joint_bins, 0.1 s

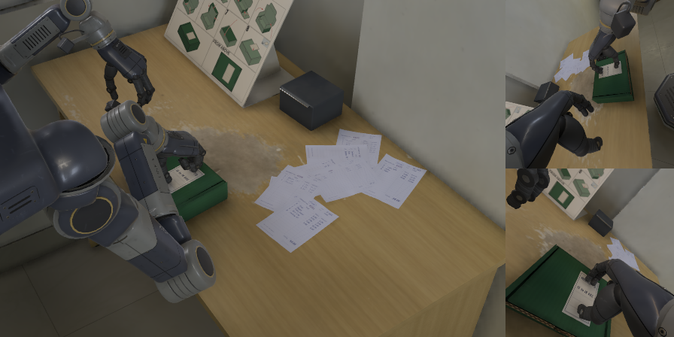R joints 13 32 -67 110 -6 -105 61, 428 -22 64, 3 0 -100, 99 -14 3, 46, tips 15 16 124, 24 77 125, 7 77 125, -10 41 66, -22 40 59. L joints 50 55 -57 98 74 -95 -34, 461 184 137, -3 6 -100, -39 92 7, 50, tips 15 -14 124, 24 -79 125, 6 -79 125, -10 -40 66, -21 -39 60. Torso joints 495. Base. Camera -266 -884 1060, 54 51 -67, 68 -73 0

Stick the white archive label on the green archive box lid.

125 135 136 136 134 116 124 159 128 127 127 128 131 128 128 131 127 128 128 128 128 128 128 128 128 128 129 128 128 128 133 128 128 128 128 128 128 128 128 128 128 128 128 128 128 128 128 128 128 128
